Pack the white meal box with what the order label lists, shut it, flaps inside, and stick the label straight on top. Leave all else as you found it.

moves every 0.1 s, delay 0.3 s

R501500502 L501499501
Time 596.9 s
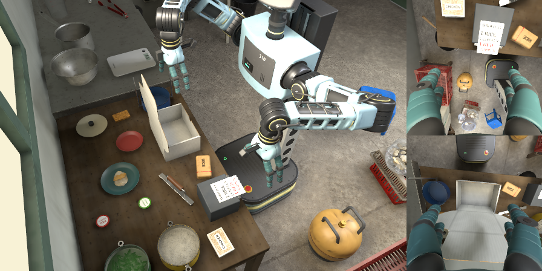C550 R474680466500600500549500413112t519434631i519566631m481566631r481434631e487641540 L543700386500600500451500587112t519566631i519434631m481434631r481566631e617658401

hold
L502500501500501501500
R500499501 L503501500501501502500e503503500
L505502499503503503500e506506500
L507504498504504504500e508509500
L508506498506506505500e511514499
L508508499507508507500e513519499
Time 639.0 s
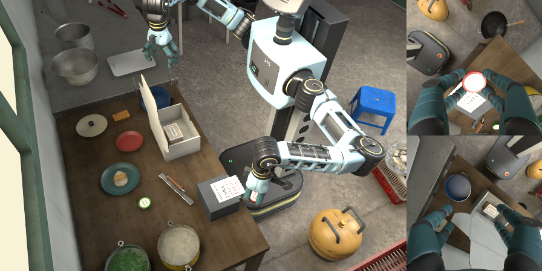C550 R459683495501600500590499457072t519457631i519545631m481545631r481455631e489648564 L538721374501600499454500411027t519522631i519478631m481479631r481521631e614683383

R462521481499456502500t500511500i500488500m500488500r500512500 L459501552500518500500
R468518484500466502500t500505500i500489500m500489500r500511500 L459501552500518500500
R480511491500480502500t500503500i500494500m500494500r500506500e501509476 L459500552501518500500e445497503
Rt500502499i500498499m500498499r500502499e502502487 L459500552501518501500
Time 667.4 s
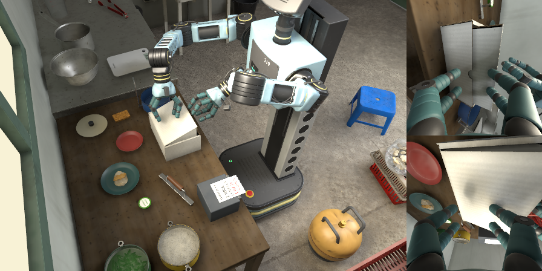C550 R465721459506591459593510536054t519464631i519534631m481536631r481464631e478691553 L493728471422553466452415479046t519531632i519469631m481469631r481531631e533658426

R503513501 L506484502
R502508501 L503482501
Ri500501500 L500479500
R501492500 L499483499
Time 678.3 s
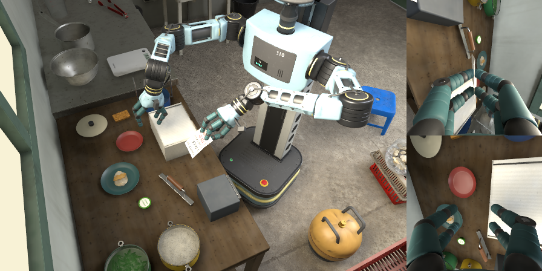C550 R448718451476596490589526538057t519464631i519537631m481536631r481464631e470681531 L500713430425557467447418477000t519506630i519494630m481494630r481506630e611666413

L458501548500500500500
L460502547
L466501540
L474500531500500501500
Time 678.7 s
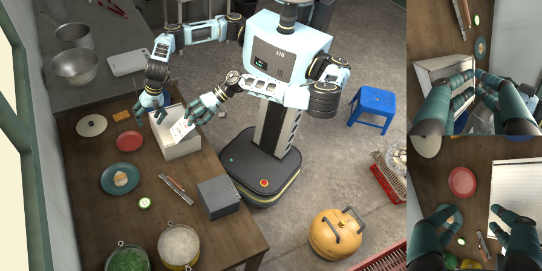C550 R448718451476596490589526538057t519464631i519537631m481536631r481464631e470681532 L485714447425557467447418477000t519506630i519494630m481494630r481506630e590664421

L485500518
hold
L500499501t500492497m500509496
hold
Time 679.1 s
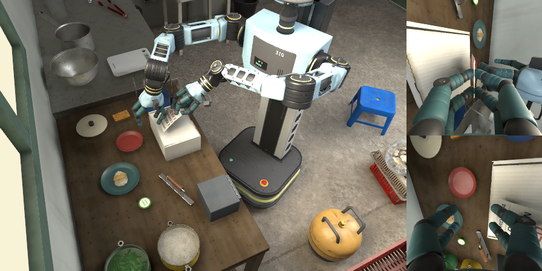C550 R448718452476597490589526538057t519464631i519537631m481536631r481464631e470681532 L473714461425558467447418477000t519506630i519494630m481494630r481506630e574666432

hold
hold
hold
L502499499
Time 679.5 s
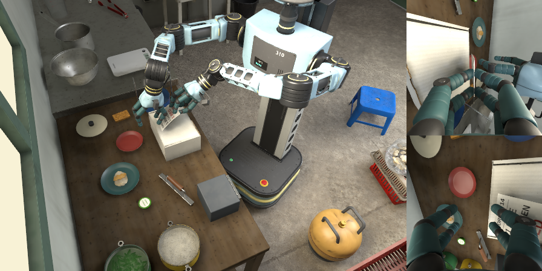C550 R448718451476597490589526538057t519464631i519537631m481536631r481464631e470681531 L472714462425557467448418477000t519506631i519494630m481494630r481506630e572666433

L503500498
hold
hold
L501499500
hold
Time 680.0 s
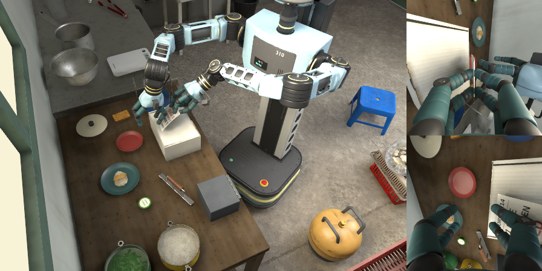C550 R448718451476597490589526538057t519464631i519537631m481536631r481464631e470681532 L473714462425557467448418477000t519506631i519494630m481494630r481506630e572666433

hold
L502506501
L504513501
L506518502
R502500500 L508518503
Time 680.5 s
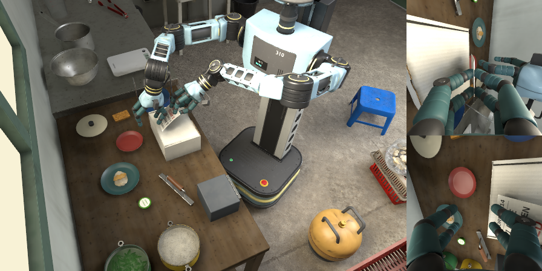C550 R448718451476597490589526538057t519464631i519537631m481536631r481464631e470681532 L473714462425557467448418477000t519506631i519494630m481494630r481506630e573666433

R504505503 L510518504
R507510507 L511518505
R509514510 L512517505
R510516510 L512514505
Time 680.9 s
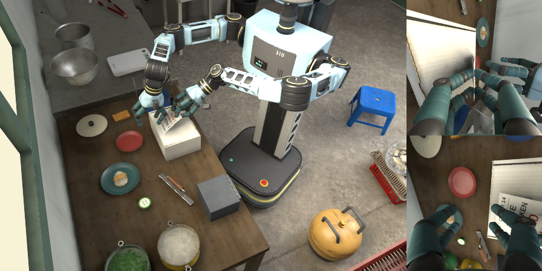C550 R448718451476597490589526538057t519464631i519537631m481536631r481464631e470681532 L474720462425557467448418477000t519506631i519494630m481494630r481506630e572669433

R509517508 L509509503
R508517506
R505515504 L502501500
R503512502
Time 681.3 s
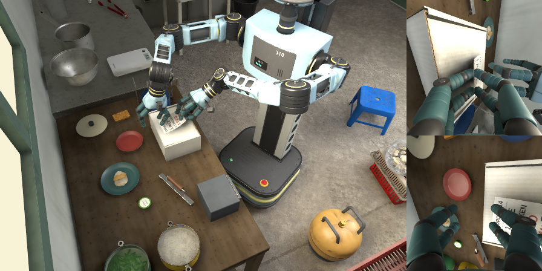C550 R450723454476596489588527538057t519464631i519537631m481536631r481464631e469683535 L478726464425557467448418477000t519506631i519494630m481494630r481506630e572671432

R502509501
R502508501
hold
hold
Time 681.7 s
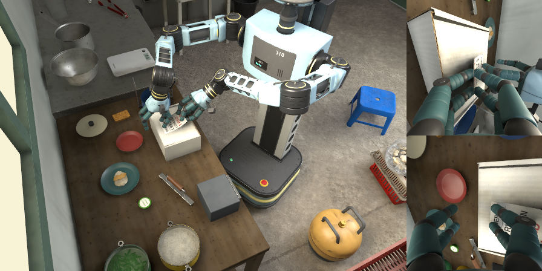C550 R452728455476596489589526538057t519464631i519536631m481536631r481464631e468686537 L478727464425557467448418477000t519506631i519494630m481494630r481506630e572672431

Rm500503500
R500505500
Ri500503501m500504500
Rm500505501 Lt500494497i500508496m500507497r500491496
L500498500501500498500t500498499i500503499m500502499r500497499
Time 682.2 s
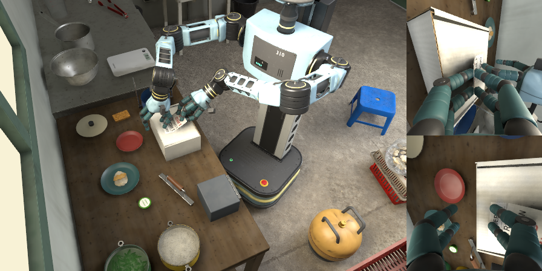C550 R452729456477597490589525538054t519464631i519534630m481534631r481464631e468686537 L478727464425557467448418477000t519506631i519494630m481494630r481506630e572672432

Ri500504501m500506501 L498498499502500495500t500501500i500499500m500499500r500501500
L496497498504500491500t500503500i500497500m500497500r500503500
Ri500505501m500507501 L494497496506500487500t500505500i500495500m500495500r500505500
L492497496507500483500t500513500i500487500m500487500r500512500
Rm500508501 L492497496508500481500t500511500i500485500m500489500r500510500e493494510
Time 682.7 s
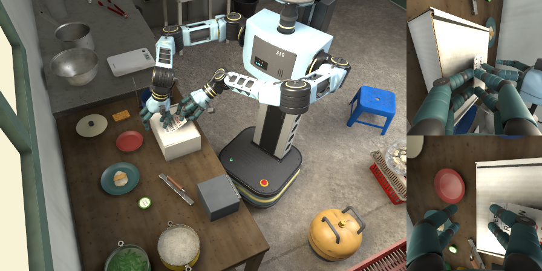C550 R452729456477597490589525538054t519464631i519534630m481534631r481464631e468686537 L478727464426559468446419476000t519506631i519493630m481493630r481507631e572671432

Ri500506501 L493497497508500482500t500507500i500486500m500493500
Ri500506502m500508501 L495498498508500483500i500490500r500503500
Rm500509501 L499499499507500487500
L503500501505500490500i500497500
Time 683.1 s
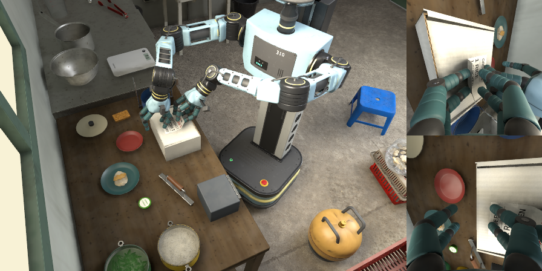C550 R452729456477597490589525538055t519464631i519535631m481534631r481464631e468686537 L476726463438574472432433471018t519517631i519483631m481483630r481516631e570670434

Ri500506501 L508500503i500499500
Ri500506501 L513499505i500500501m500500501
Ri500506501m500508500 L516498506i500502501
L515499505i500505500
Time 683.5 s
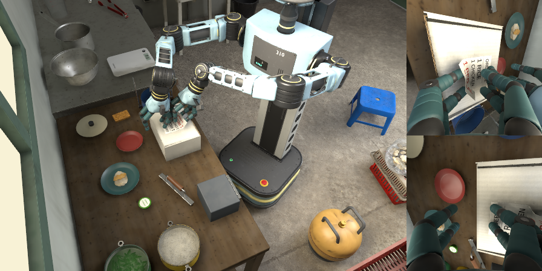C550 R452728456477597490589525538055t519464631i519535631m481535631r481464631e468686537 L475726463452585479422448466027t519519631i519476630m481481630r481519631e568670437

Ri500507501 L510500503i500505500
hold
hold
hold
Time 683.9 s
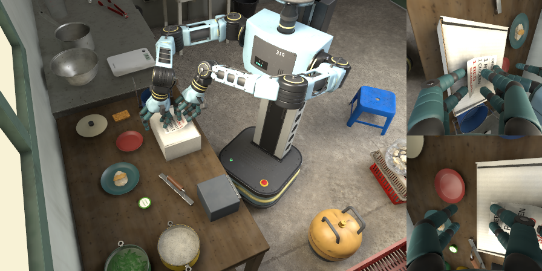C550 R452728456477597490589525538055t519464631i519535631m481536631r481464631e468686537 L479726464454586480421450465025t519519631i519478631m481481631r481519631e569669435

Ri500508500
hold
L500500500
L500501501
hold
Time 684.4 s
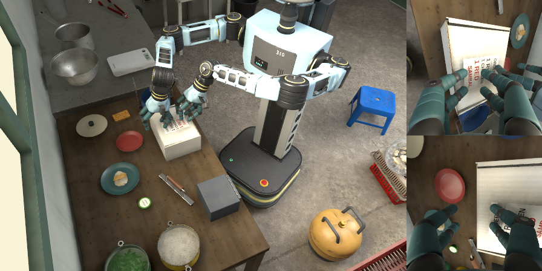C550 R452728456477597490589525538055t519464631i519535631m481537631r481464631e468686537 L481726465454586480421450465022t519519631i519481631m481481631r481519631e570669435

Ri500508500 L500500500
Rm500506501
hold
Ri500508501
Ri500508501 L509500503
L523500510
L534501515
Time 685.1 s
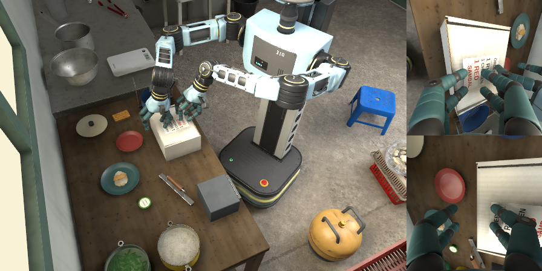C550 R452728456477597490589525538056t519464631i519536631m481537631r481464631e468686537 L480726465454586480421450465022t519519631i519481631m481481631r481519631e570669435

L539504518
Rm500505501 L534511515e510495492
L525519511
L515526506
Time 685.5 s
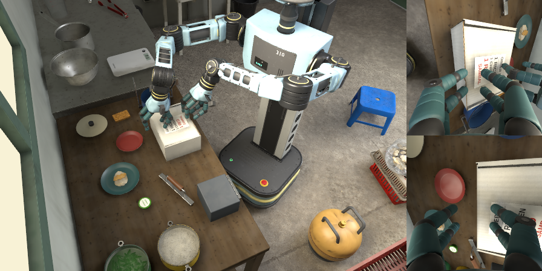C550 R452728456477597490589525538056t519464631i519536631m481537631r481464631e468686537 L488727468454586480421449465022t519519631i519481631m481481631r481519631e572668433

L505529502
R501505501 L498525499
R502503501i500509500 L493517496
R506502503 L492509496
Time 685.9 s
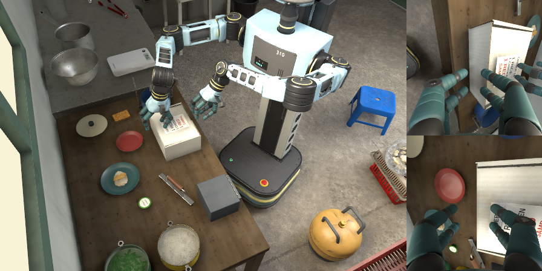C550 R452728456477597490589525538056t519464631i519536631m481536631r481464631e468686537 L496733472454586479421449465022t519519631i519481631m481481631r481519631e574668431

R513502506
R521502509
R528503512
R531503514i500505500m500505500
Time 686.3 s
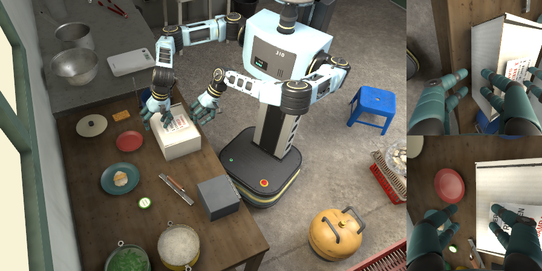C550 R453728456477597490589525538058t519464631i519538631m481536631r481464631e468686537 L494739471454587480421450465022t519519631i519481631m481481631r481519631e573671431

R533503515i500504501
R532504514
R530504513i500504501
R523500509i500503500
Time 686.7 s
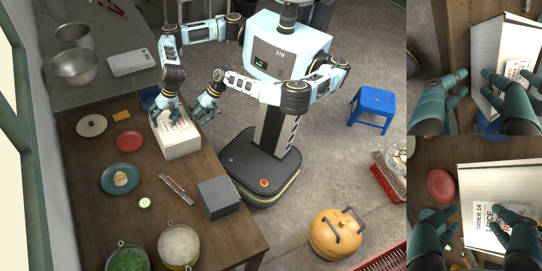C550 R461728460476596489589526538058t519464631i519538631m481536632r481464631e467687541 L493739471454586480421450465022t519519631i519481631m481481631r481519631e572672431

R514493505
R497488494i500503500m500502499
R477485482i500498500m500498499
R462489472i500496500m500496500
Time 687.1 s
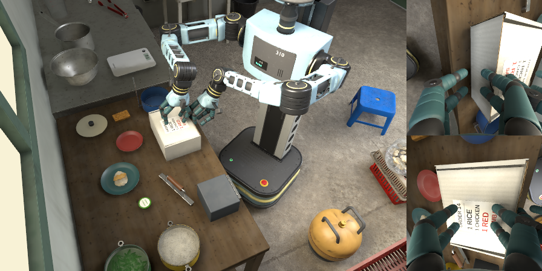C550 R470729464476596489589526538059t519464631i519539632m481539632r481464631e466688543 L493739471454586480421450465022t519519631i519481631m481481631r481519631e572672431

R455496466m500496500
R461504470
R474511481 L501500500
R493512494
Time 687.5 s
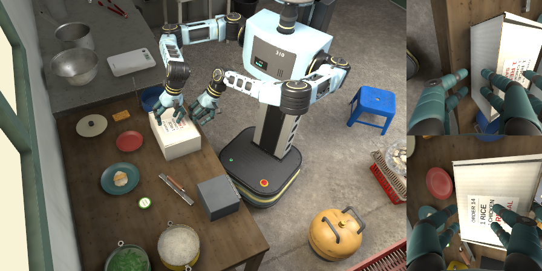C550 R462725458477597490589525538059t519464631i519538632m481538631r481464631e467686539 L493739471454586480421450465022t519519631i519481631m481481631r481519631e572672431

R510509504
R523505510
R529503513i500501500
R532502514
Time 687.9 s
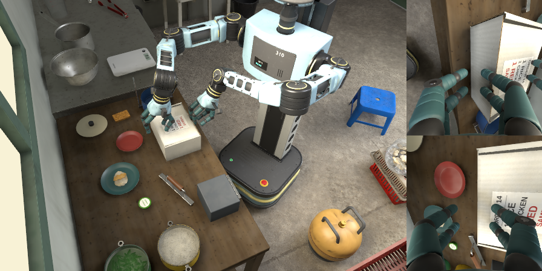C550 R454728451476597490589526539057t519464631i519537631m481536631r481464631e470686533 L493739471454586480421450465022t519519631i519481631m481481631r481519631e572672431

R533502515i500503500
R532502514i500504500m500502500
R530502513
R524502510i500504500
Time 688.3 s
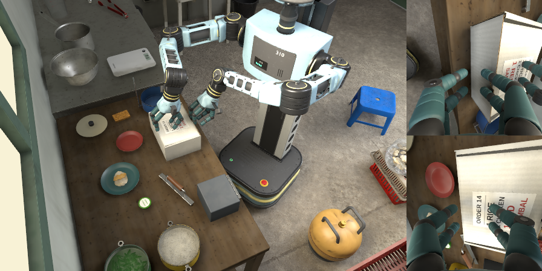C550 R463729456476596489588527538054t519464631i519534631m481535631r481464631e468687536 L493739471454586480421450465022t519519631i519481631m481481631r481519631e572672431

Ri500504500m500503500
R507501503
Ri500505500m500503501
hold
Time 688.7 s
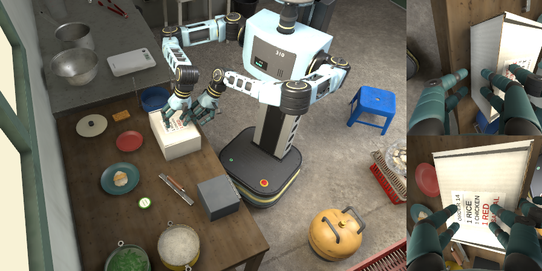C550 R473729460476596489588527538055t519464631i519535631m481535631r481464631e468688539 L493739471454586480421450465022t519519631i519481631m481481631r481519631e572672431

Lr500501501
R501493500m500504500 L505496502t500511500i500491500m500491500r500512501
R501480500e500489498 L514491505t500513500r500514500
R499462499m500503500 L523481510t500513500r500514500
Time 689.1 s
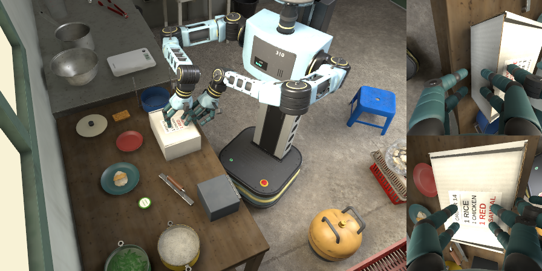C550 R473729460476597490589526538056t519464631i519536631m481535631r481464631e468688539 L493739471454586480421450466022t519519631i519481631m481481631r481518631e572672431

R497447498i500499500m500499500 L531471514t500506500r500504500
R495443497i500497500e504468494 L532466514t500499500r500499500
R495449497e505466496 L527469512t500496500r500497500
R496464498e505471497 L519479508
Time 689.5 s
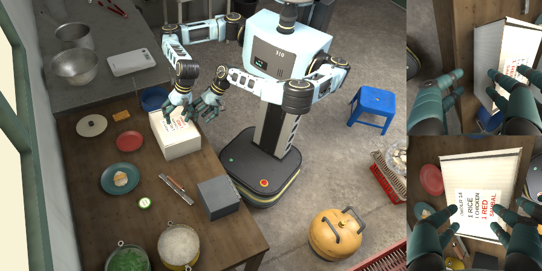C550 R473721460476597490589526538059t519464631i519539631m481538631r481464631e468685538 L498736473454586480421450465043t519532631i519473631m481473632r481531631e574670430

R498481499 L510489505
Lr500499500
hold
hold
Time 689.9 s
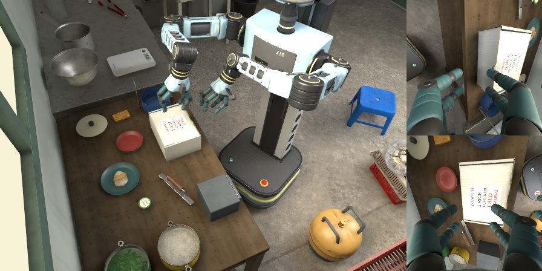C550 R471705459476597490589526538057t519464631i519536631m481537631r481464631e469674536 L507726477454586480421449465041t519529631i519472631m481472631r481529631e578664429

hold
hold
hold
R502499500 L502499500
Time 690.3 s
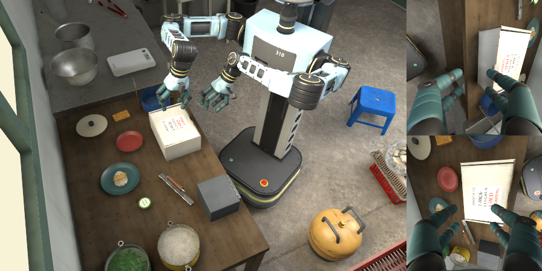C550 R470705459476597490589526538056t519464631i519536631m481537631r481464631e469673536 L507726477454586480421450465040t519528631i519472631m481472631r481529631e578663429

hold
hold
hold
hold
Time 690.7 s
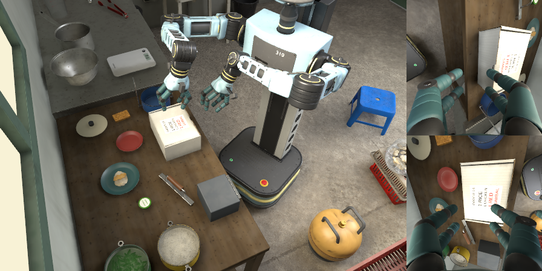C550 R471705459476597490589526538056t519464631i519536631m481537631r481464631e469673536 L507726477454586480421450465040t519528631i519472631m481472631r481529631e578663429

hold
hold
hold
hold
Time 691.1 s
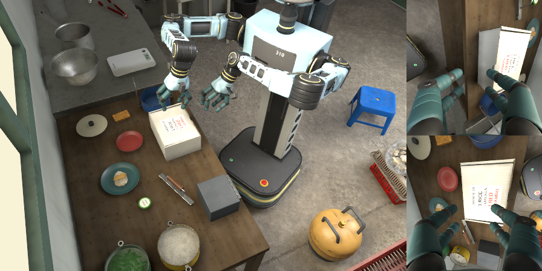C550 R471705459476597490589526538056t519464631i519536631m481537631r481464631e469673536 L507725477454586480421450465040t519528631i519472631m481472631r481529631e578663429

done
